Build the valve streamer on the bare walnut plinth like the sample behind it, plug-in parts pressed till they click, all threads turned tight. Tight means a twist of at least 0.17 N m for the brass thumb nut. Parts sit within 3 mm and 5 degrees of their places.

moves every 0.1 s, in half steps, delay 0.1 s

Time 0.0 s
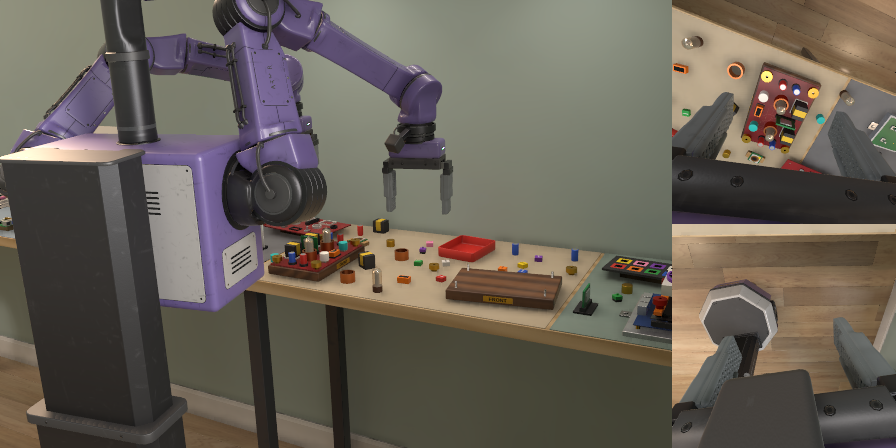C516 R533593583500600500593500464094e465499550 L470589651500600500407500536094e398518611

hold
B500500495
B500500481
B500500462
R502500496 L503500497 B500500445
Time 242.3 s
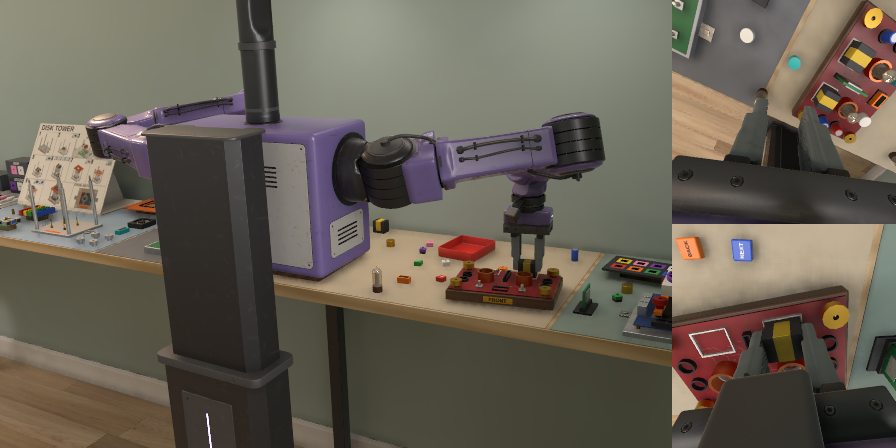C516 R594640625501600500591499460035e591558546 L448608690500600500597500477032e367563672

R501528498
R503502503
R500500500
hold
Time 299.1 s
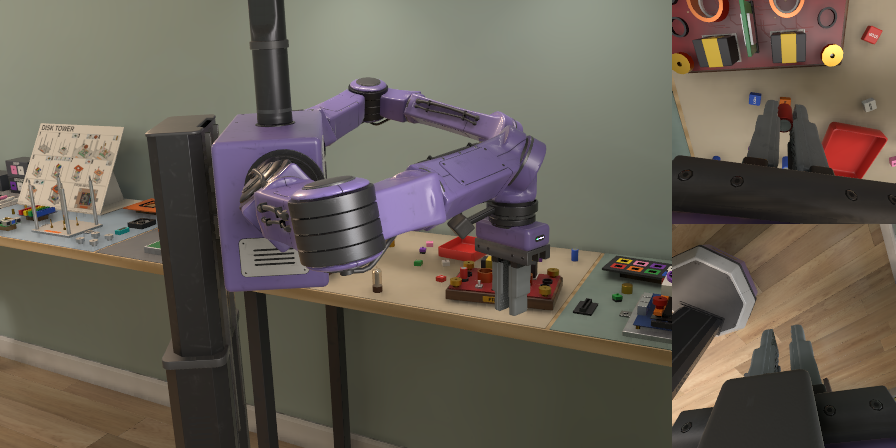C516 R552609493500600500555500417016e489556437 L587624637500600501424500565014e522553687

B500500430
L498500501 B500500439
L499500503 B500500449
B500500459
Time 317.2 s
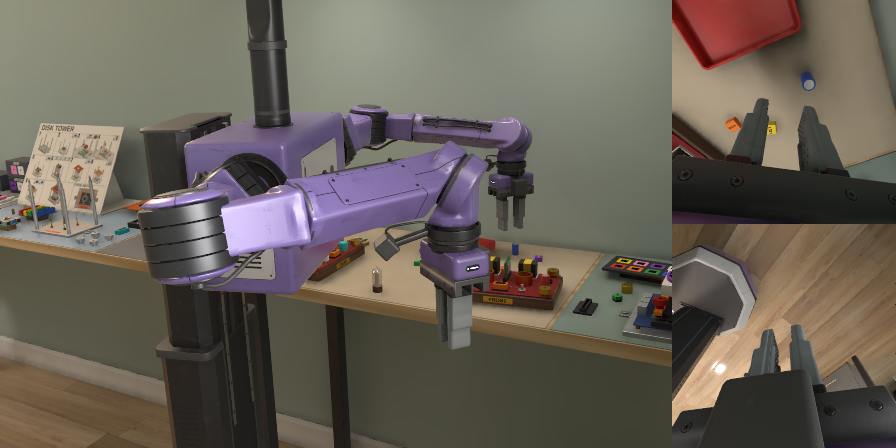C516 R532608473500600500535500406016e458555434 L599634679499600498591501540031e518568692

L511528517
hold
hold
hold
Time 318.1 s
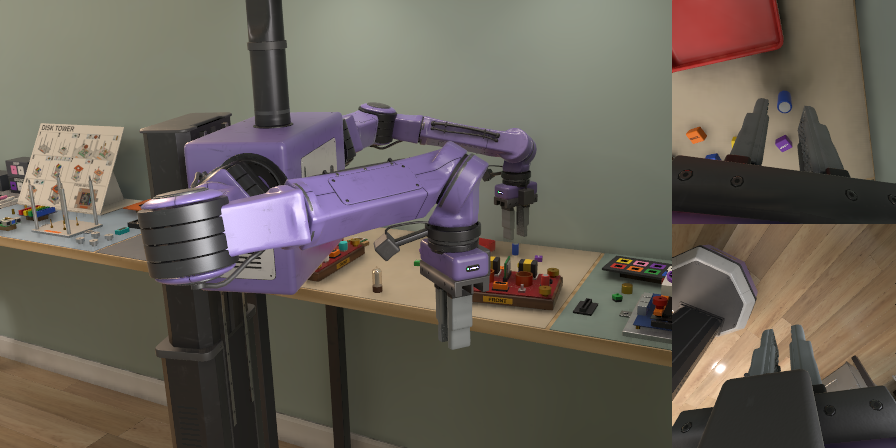C516 R532608473500600500535500406016e458555434 L601642682500600500588500548031e520568691

L503542501
L500524500
hold
hold
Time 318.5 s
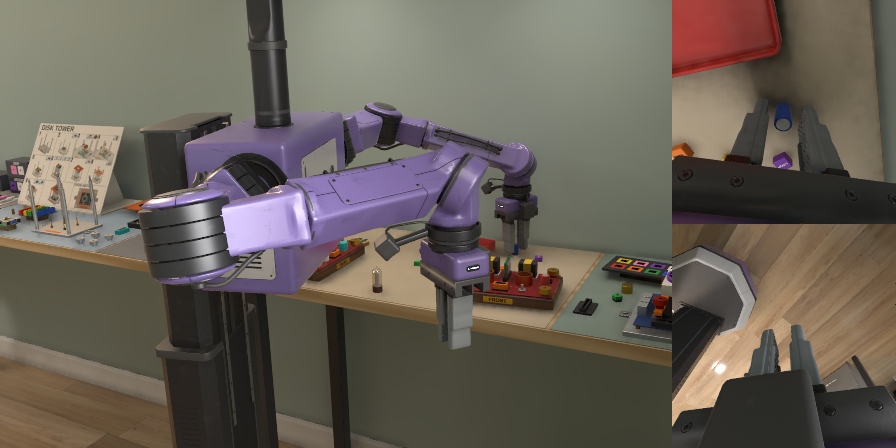C516 R532608473500600500535500406016e458555434 L602649682500600500588500548031e522568690

hold
L500500500500498500469
hold
L500500500
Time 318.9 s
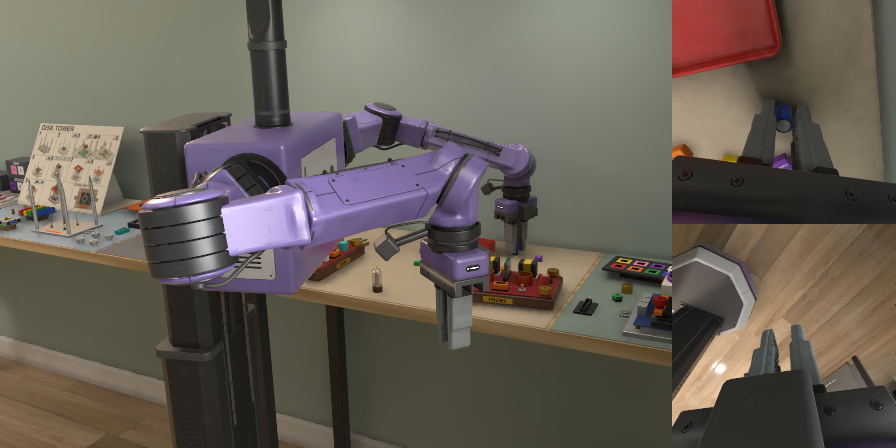C516 R532608473500600500535500406016e458555434 L601649682500600500587500549015e522568690

hold
L500496500
L500474500
L500448493500502500500
L500422471500506500500
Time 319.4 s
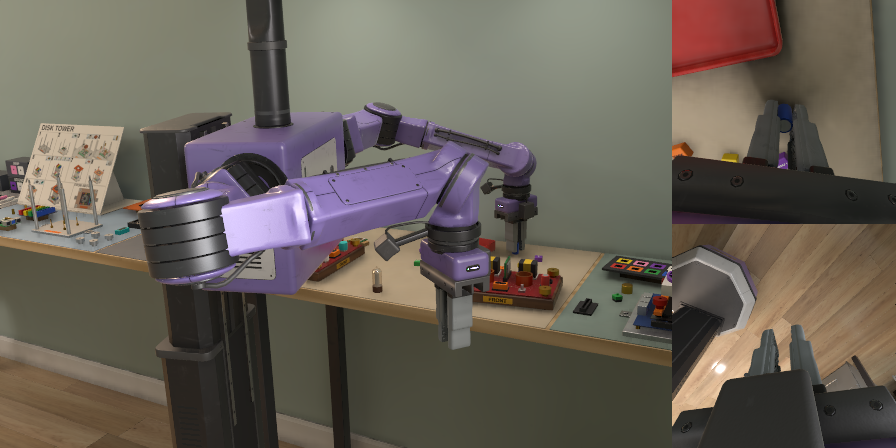C516 R532608473500600500535500406016e458555434 L602646682500600500587500549014e521568691

L500410442500510500500
L500418411500516500500
L502432384500520500500
L502452366498522501500
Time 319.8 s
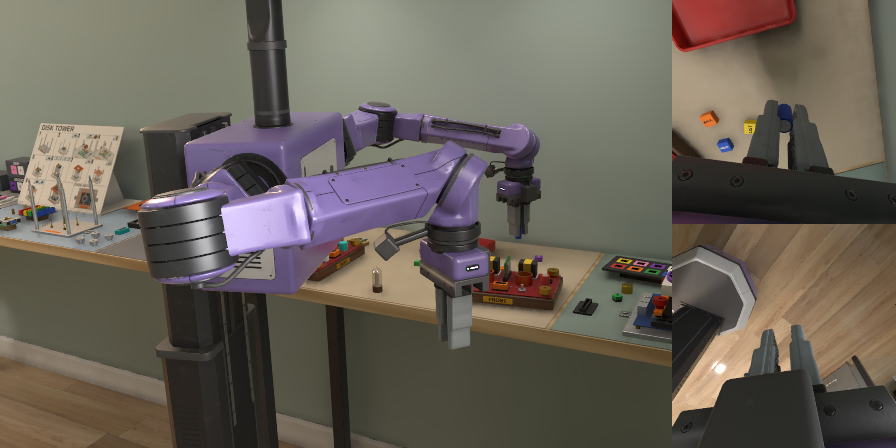C516 R532608473500600500535500406016e458555434 L602634672501600500590499543014e521567691

L504464358498524501500
L503472354498524501500
L503476354500524500500e558484468
L500478353500524500500
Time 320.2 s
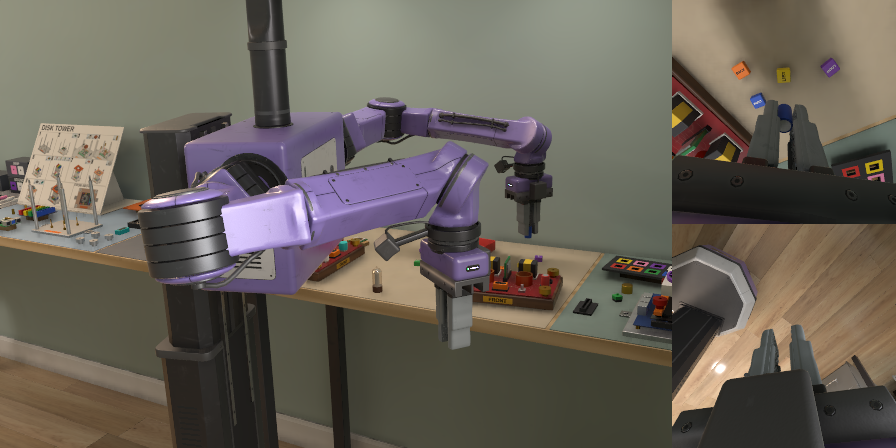C516 R532608473500600500535500406016e458555434 L602629650500600500595500532014e528564687

L500480353498524501500
L500486353498524501500
L501498355498524501500
L502528374500522500500
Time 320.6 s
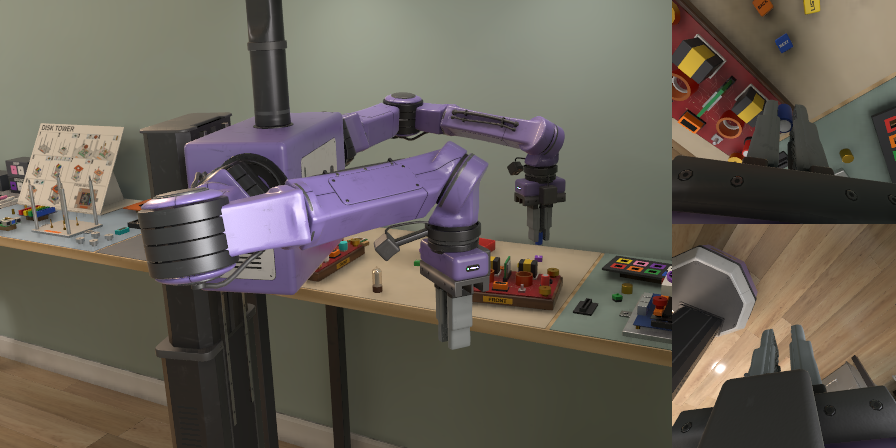C516 R532608473500600500535500406016e458555434 L602626628500600500598500519014e538561680

L502554398500518500500
L500570435
L499570467
L499552488
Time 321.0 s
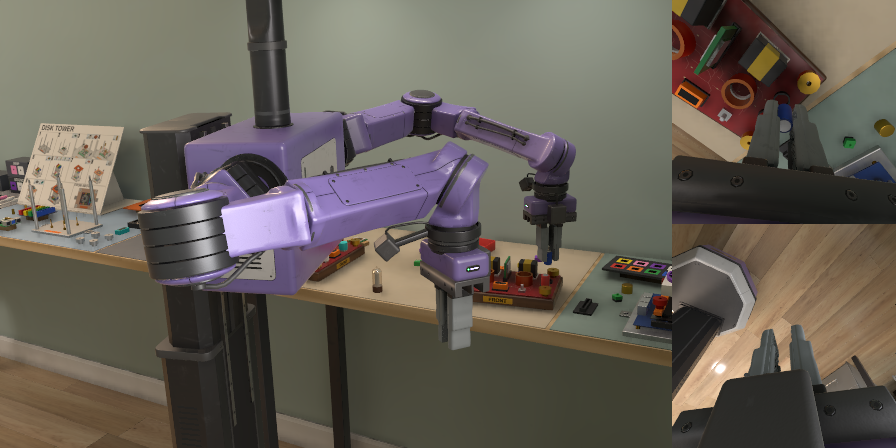C516 R532608473500600500535500406016e458555434 L603635615499600500599501512014e545561673

hold
hold
hold
hold
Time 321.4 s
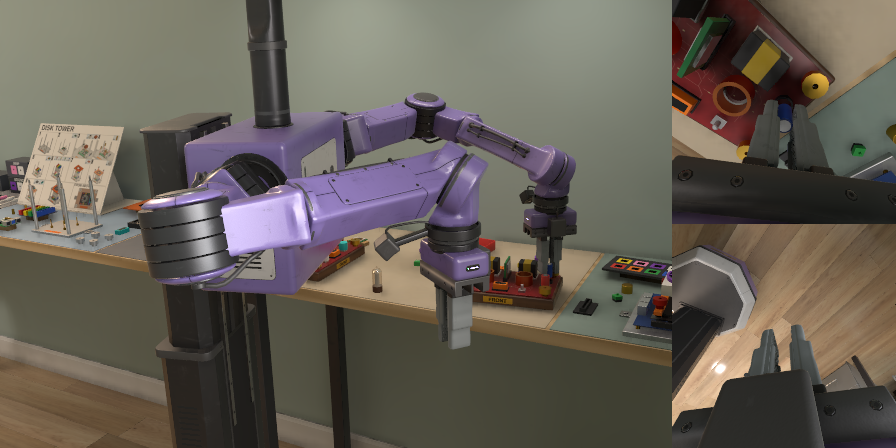C516 R532608473500600500535500406016e458555434 L603638614500600500599500512014e546562672

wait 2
L498504501
L497506502
L497512502
L498514501
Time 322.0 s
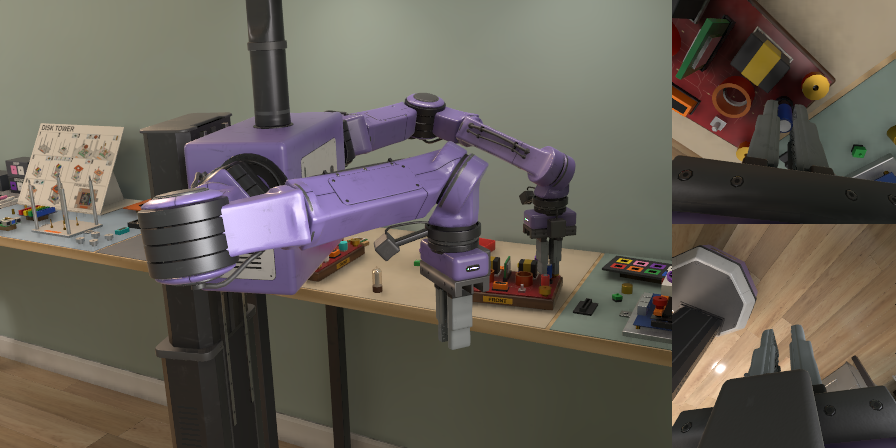C516 R532608473500600500535500406016e458555434 L602639615500600500599500512014e546562672

L498516501e498514504
L500514500e502510499
L500514500e502510499
L501518502
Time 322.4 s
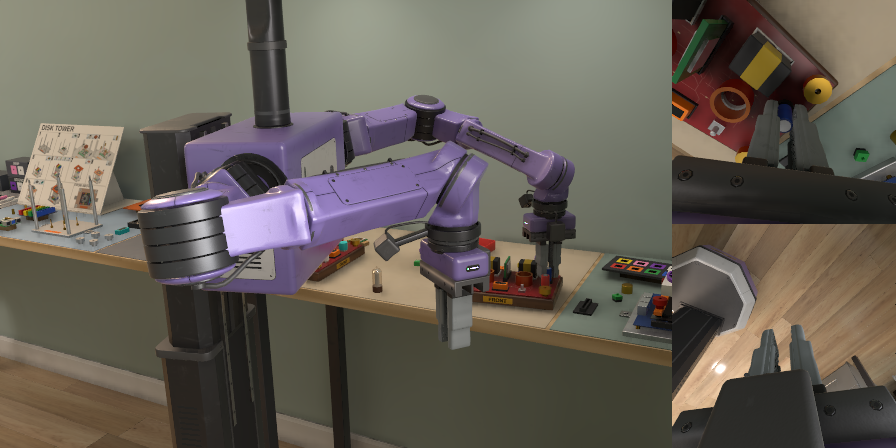C516 R532608473500600500535500406016e458555434 L602641615500600500599500512014e546563672

L500518500
L498522501
L498526501
L499530503
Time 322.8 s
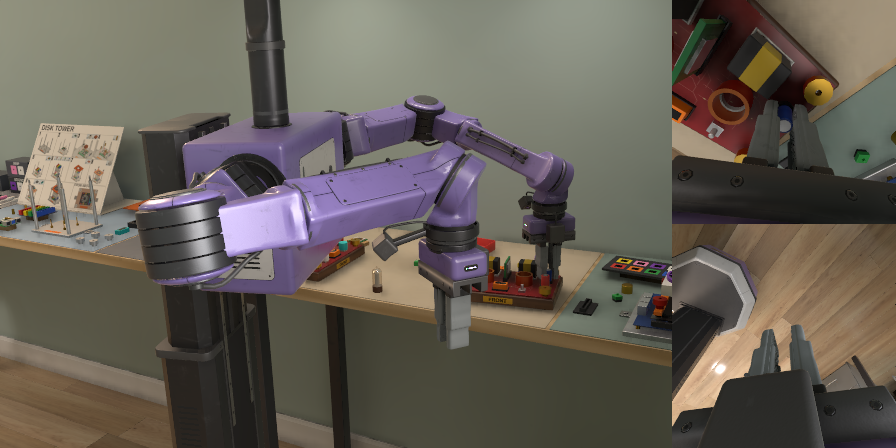C516 R531608473500600500535500406016e458555434 L602642615501600500599499512014e546564672

L503502501500500500500
L501502502
hold
L501502502500500500500
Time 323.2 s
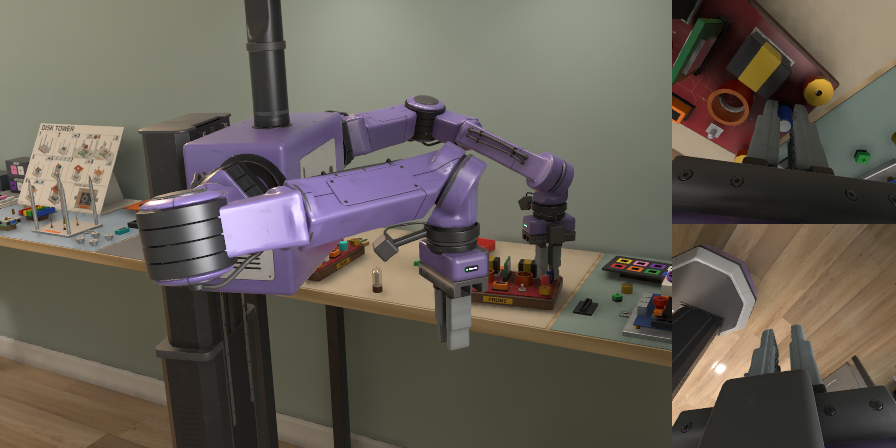C516 R532609473500600500535500406016e458556434 L602642615500600500599500512014e546563672

L501502502500500500500
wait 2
L499500503
L499496503
hold
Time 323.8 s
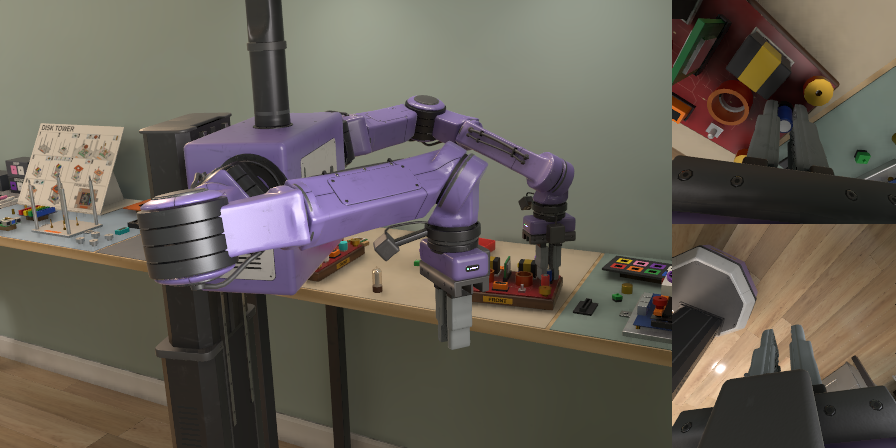C516 R532608473500600500535500406016e458555434 L602642615500600500599500512014e546563673

hold
hold
L498500501
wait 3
R500500500500500500520 L498500501500500500510
L498500501500500500509
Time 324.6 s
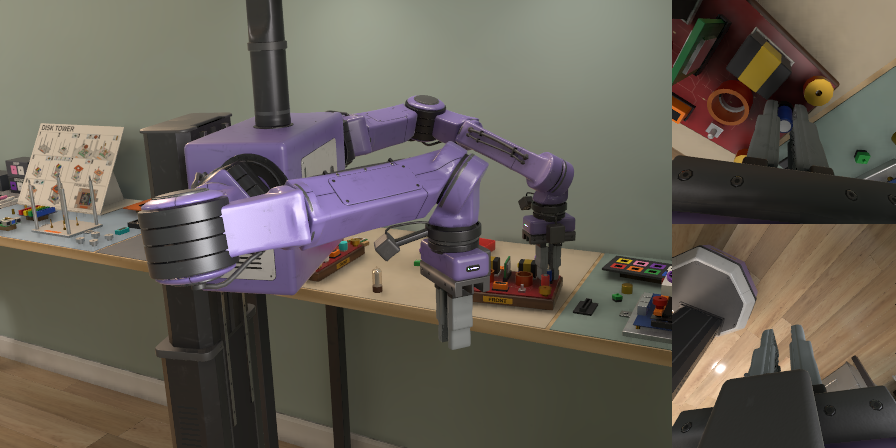C516 R532608473500600500535500406016e458555434 L602642615500600500599500512014e546563673

hold
hold
R502500503 L500494500
R511506524 L500468500
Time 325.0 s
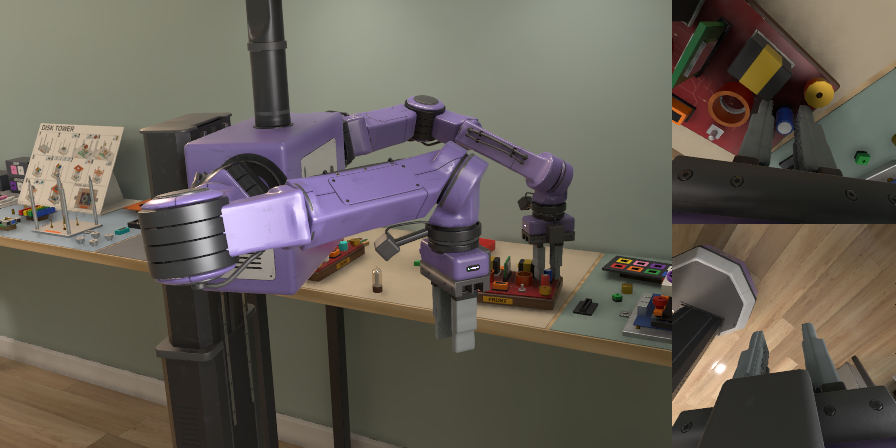C516 R532608473500600500535500406036e458555434 L602642615500600500599500512023e546563673

R525510548 L498436501
R539518577500502500500 L490400499
R552522600 L476380499
R560526614e621448537 L443380497501500502500
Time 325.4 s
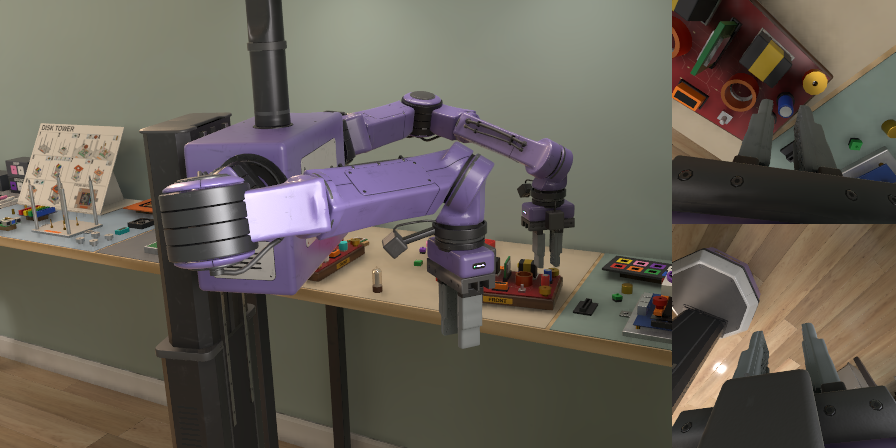C516 R537610482500600500534500406036e467550436 L601630615501600500599499512023e543559675

R565528623500502500500e630452548 L407392495
R566528627e635466559 L379410492
R567528629501504497500 L365422492
R566528631 L370438493499500503500
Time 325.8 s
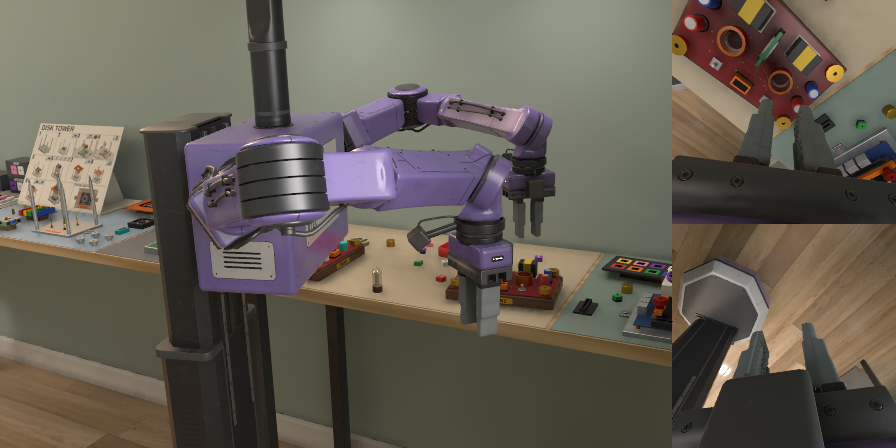C516 R547615500499600499533500406036e488543444 L586615614501600500599499512023e536557681

R566530631 L387450493
R567530629502502499500e614494592 L423468496
R566528624502502499500e605504596 L456482498
R560526614e589510590
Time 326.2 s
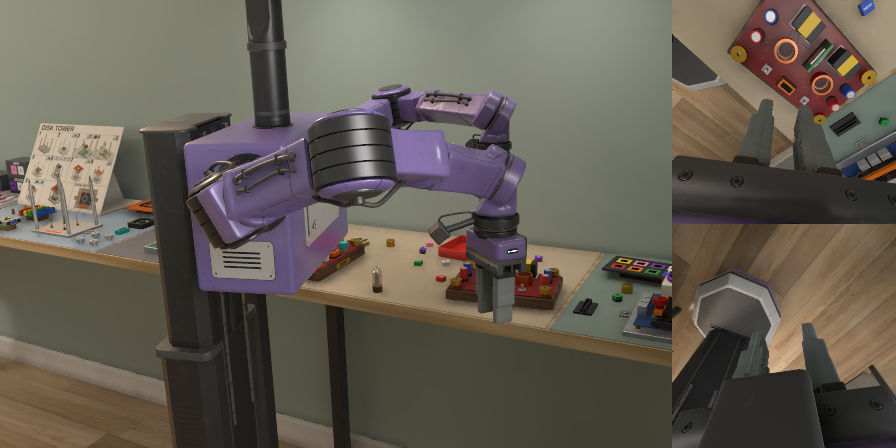C516 R556619519499600499532499405036e506541457 L572608613500600499599500512023e529557686

R551522598e572512579
R534514569502502499500
hold
R508502516
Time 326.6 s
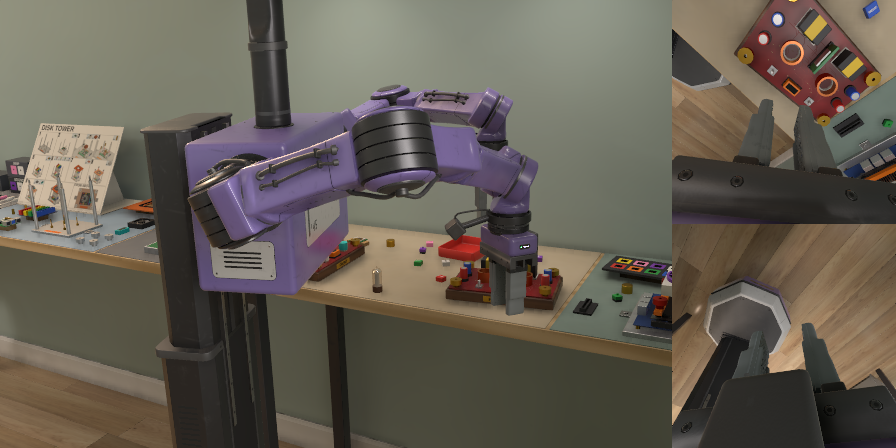C516 R563622532499600499531500405036e515542468 L572608613499600500599501512023e529557686

hold
L499500498
hold
hold
B494500505
